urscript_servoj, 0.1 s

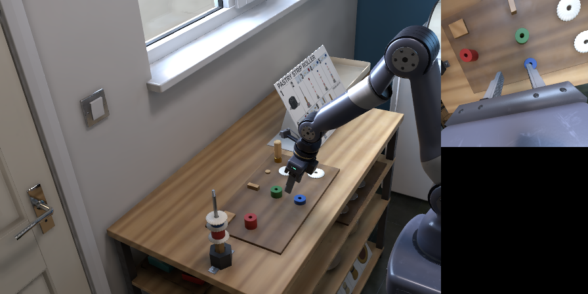R joints 1 28 104 0 31 0, 501 -7 110, 29 0 -96, -1 -100 0, 51. Torso joints 482. Base. Camera -26 1044 984, 51 -68 -53, -83 -55 -9
servoj([0.0170, 0.4959, 1.8103, 0.0027, 0.5408, -0.0058])
rq_move(136)
set_torso([0.482])
set_base([0.000, 0.000, 0.0000])

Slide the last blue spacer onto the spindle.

servoj([0.0955, 0.5541, 1.8056, 0.0006, 0.5202, -0.0232])
